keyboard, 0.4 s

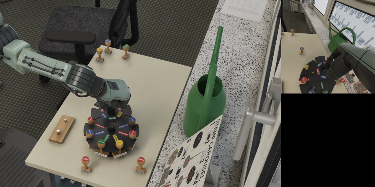R -53 1096 1059, -9 98 19, 90 0 44, 12, tips 19 35 149, 20 78 150, 8 53 80, -13 49 72. Camera 2032, 3 70 71, 100 -4 0

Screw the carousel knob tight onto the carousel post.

> a1 s1 e27 x12 middle 0 1 -2 ring 0 0 -2
